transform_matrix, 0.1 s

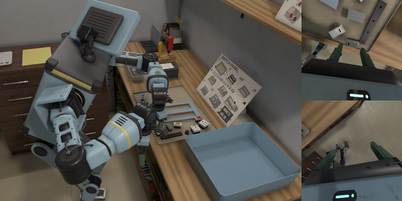R 401 -334 193, 0 0 -100, 0 -100 0, 110. L 460 -21 68, 1 0 -100, 49 -87 1, 54. Base. Camera 435 -1109 1027, -1 81 -59, 100 4 4
right matrix: 1.000 -0.001 -0.004 0.401 -0.001 -1.000 0.003 -0.334 -0.004 -0.003 -1.000 0.193; gripper: 0.110
left matrix: 0.873 0.488 0.006 0.460 0.488 -0.873 -0.004 -0.021 0.003 0.007 -1.000 0.068; gripper: 0.054
base: 0.000 0.000 0.000

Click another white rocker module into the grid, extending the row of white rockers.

right matrix: 1.000 -0.001 -0.004 0.401 -0.001 -1.000 0.003 -0.335 -0.004 -0.003 -1.000 0.193
left matrix: 0.873 0.487 0.008 0.460 0.487 -0.873 -0.007 -0.020 0.004 0.011 -1.000 0.063
